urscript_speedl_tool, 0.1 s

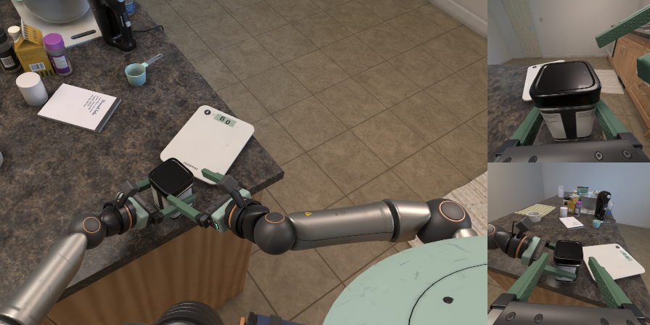R -61 678 427, -66 41 63, 69 0 72, 80. L -98 770 482, 65 36 67, 72 0 -69, 73. Camera 822, 5 81 59, 100 -7 0

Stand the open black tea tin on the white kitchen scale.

speedl(in_tool([-0.061, 0.000, 0.045, 0.00, 0.00, 0.00]), a=5) # right
rq_move(0) # right
speedl(in_tool([0.000, 0.000, 0.000, 0.00, 0.00, 0.00]), a=5) # left
rq_move(53) # left
